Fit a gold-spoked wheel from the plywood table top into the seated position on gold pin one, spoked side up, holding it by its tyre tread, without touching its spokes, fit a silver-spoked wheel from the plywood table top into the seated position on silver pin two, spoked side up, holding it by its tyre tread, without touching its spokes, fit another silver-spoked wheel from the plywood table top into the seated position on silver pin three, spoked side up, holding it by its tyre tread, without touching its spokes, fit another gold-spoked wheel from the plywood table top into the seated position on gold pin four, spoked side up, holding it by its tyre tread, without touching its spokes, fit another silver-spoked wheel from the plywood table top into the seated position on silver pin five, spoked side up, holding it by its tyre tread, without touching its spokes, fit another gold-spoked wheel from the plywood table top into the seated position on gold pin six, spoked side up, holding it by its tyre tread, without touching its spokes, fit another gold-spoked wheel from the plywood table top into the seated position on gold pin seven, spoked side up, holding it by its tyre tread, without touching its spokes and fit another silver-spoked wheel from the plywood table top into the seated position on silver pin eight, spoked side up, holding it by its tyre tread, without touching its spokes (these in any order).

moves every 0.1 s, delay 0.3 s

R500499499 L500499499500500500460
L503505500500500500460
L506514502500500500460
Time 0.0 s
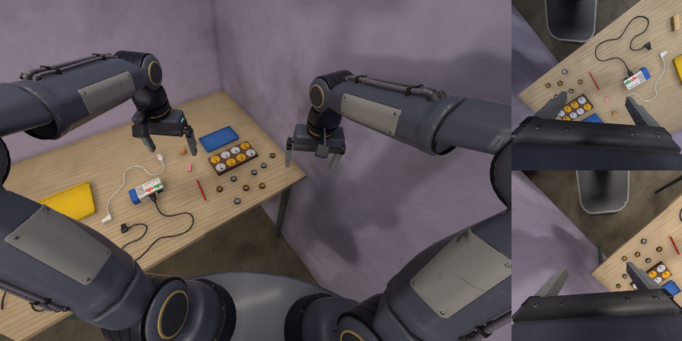C553 R537619345500600500401500511110e568535277 L442614355500600500401500511110e426535280

L511526505
L514535507500500500460
L517543508500500500460
L519547510501500500460
L520548510
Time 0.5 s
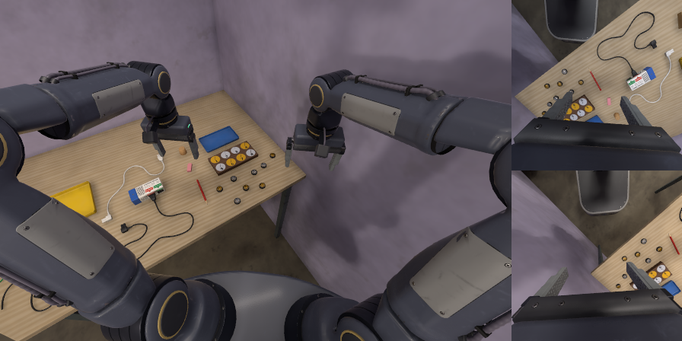C553 R537619345500600500401500511110e568535278 L445621356500600500401500511083e427536284

L520548510
L520549510
L520549510
L519547510
L517544509
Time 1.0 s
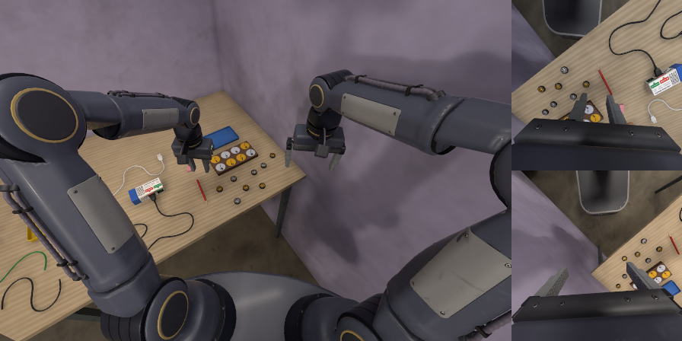C553 R537619345500600500401500511110e568535277 L455647362500600500401500511036e432541300

L513538506
L508529503
L504524501
L501521500
L500517500
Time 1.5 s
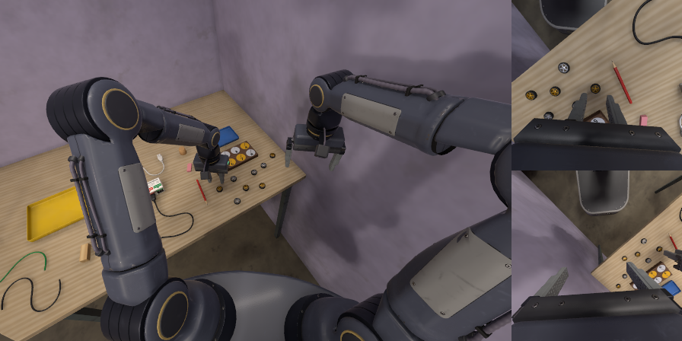C553 R536619345500600500401500511110e568535277 L463670366500600500401500511036e440552317

L500512499
L500506499
L500502499
hold
hold
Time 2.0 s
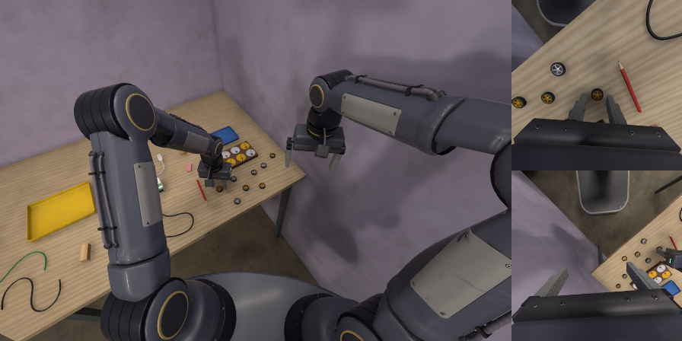C553 R537619345500600500401500511110e568535277 L464679367500600500401500511036e442558323

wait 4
L500498498
hold
hold
hold
L500507500
L500513500
